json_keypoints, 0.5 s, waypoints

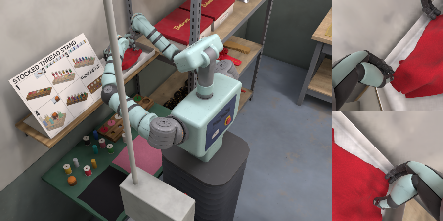R 645 -235 446, -12 0 -99, 99 2 -12, 47, tips 13 10 104, 18 71 105, 3 70 106. L 608 -46 472, 7 -1 -100, -100 5 -7, 0, tips 12 -40 102, 19 -46 105, 4 -44 104. Base. Camera -525 885 1544, 45 -55 -71, -79 -62 -2
{"right": {"points": [658.8, -234.3, 565.4, 611.2, -235.2, 450.2, 678.1, -234.0, 442.2], "thumb": [12.7, 10.4, 104.5], "index": [18.0, 71.0, 105.3], "middle": [3.5, 69.9, 105.6]}, "left": {"points": [599.7, -45.4, 592.0, 598.1, -45.6, 471.6, 618.1, -46.7, 473.0], "thumb": [12.2, -40.4, 102.0], "index": [19.2, -45.9, 105.1], "middle": [4.0, -43.6, 104.2]}, "base": [0.0, 0.0, 0.000]}

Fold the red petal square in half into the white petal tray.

{"right": {"points": [655.4, -236.7, 566.2, 626.3, -237.5, 447.0, 676.7, -236.2, 445.4], "thumb": [12.8, 17.5, 104.5], "index": [18.1, 61.0, 105.4], "middle": [3.5, 61.3, 105.6]}, "left": {"thumb": [16.0, -56.7, 93.3], "index": [17.0, -31.6, 98.8], "middle": [3.7, -39.3, 101.5]}, "base": [-0.7, -0.3, 0.000]}
